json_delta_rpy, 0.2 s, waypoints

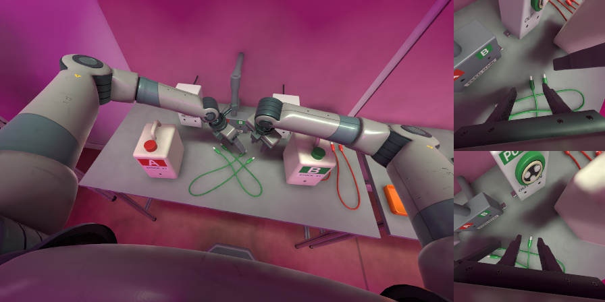R 590 -44 124, 27 -1 -96, -63 -76 -17, 43. L 609 48 64, 10 -43 -90, -65 -71 27, 70. Base. Camera 128 14 727, 56 10 -82, 17 -99 0

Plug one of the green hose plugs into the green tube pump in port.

{"right": {"position": {"x": 10.4, "y": -8.1, "z": 14.8}, "rotation": {"roll": 4.4, "pitch": -0.2, "yaw": 1.2}, "grip": 0.23}, "left": {"position": {"x": -3.2, "y": -15.4, "z": 13.4}, "rotation": {"roll": 7.7, "pitch": -6.1, "yaw": 1.6}}, "base": {"forward": 0.0, "left": -0.1, "turn_left": 0.0}}
